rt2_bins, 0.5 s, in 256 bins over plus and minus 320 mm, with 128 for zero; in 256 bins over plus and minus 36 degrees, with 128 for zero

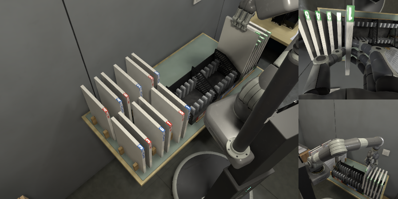R 518 -300 409, -2 8 -100, -30 95 9, 10, tips 0 -17 175, 30 16 177, 0 16 178, -30 17 177. Base. Camera -269 612 1261, 53 -23 -82, -42 -91 -2

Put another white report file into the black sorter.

0 128 128 127 128 128 128 255 128 128 128 128 128 128 128 128 128 128 128 128 128 128 128
